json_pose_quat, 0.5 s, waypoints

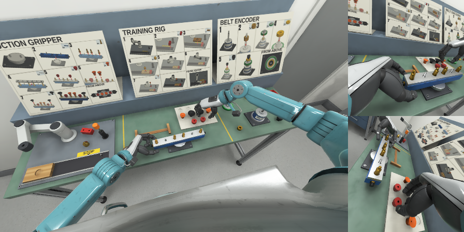R 454 -269 62, 0 0 -100, 51 86 0, 38, tips 15 20 124, 21 73 126, 4 74 125. L 367 4 46, 0 -79 -62, -100 0 1, 31, tips 15 -15 124, 15 -78 125, 6 -44 74. Base. Head -14 54. Camera 106 -18 616, 56 -14 -81, -25 -97 0
{"right": {"position": [0.454, -0.269, 0.062], "rotation": [0.000, -0.264, -0.965, -0.002], "gripper": 0.038, "thumb": [0.015, 0.020, 0.124], "index": [0.021, 0.073, 0.126], "middle": [0.004, 0.074, 0.125]}, "left": {"position": [0.367, 0.004, 0.046], "rotation": [0.311, 0.638, -0.633, 0.308], "gripper": 0.031, "thumb": [0.015, -0.015, 0.124], "index": [0.015, -0.078, 0.125], "middle": [0.006, -0.044, 0.074]}, "base": [0.000, 0.000, 0.000], "head": [-0.250, 0.950]}

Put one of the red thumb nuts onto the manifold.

{"right": {"position": [0.456, -0.269, 0.031], "middle": [0.004, 0.073, 0.125]}, "left": {"gripper": 0.019, "thumb": [0.016, -0.023, 0.124], "index": [0.015, -0.069, 0.125]}}
